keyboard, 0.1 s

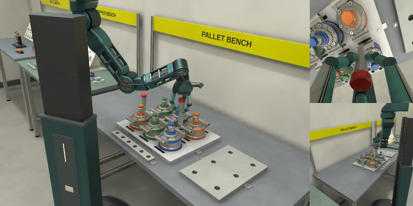R 143 592 1242, 0 100 0, -33 0 -94, 19, tips 0 -18 152, 16 9 152, -15 9 152. Base. Camera 764, 1 41 91, 100 -2 0

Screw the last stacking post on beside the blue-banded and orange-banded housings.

> d15 f4 s15 q1 x15
